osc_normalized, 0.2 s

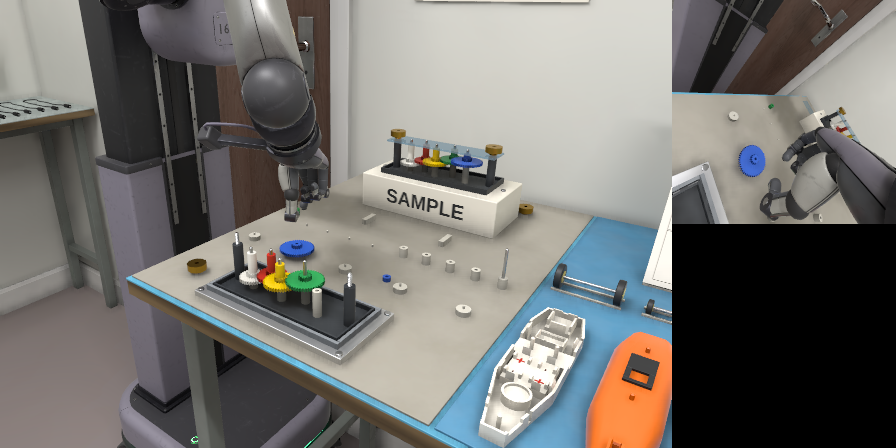R 394 -156 71, 0 0 -100, -35 94 -1, 16, tips 13 18 91, 14 56 91, 5 37 62, -9 34 56. Base. Camera 822 -649 342, -55 73 -40, 80 60 0

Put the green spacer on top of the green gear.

[-0.190, 0.210, -0.047, -0.001, -0.007, 0.098, 0.70, 0.000, 0.000, 0.000, 0.000, 0.000, 0.000, 0.000, 0.000, 0.000, 0.000, 0.000, 0.000, 0.000, 0.000, 0.000]
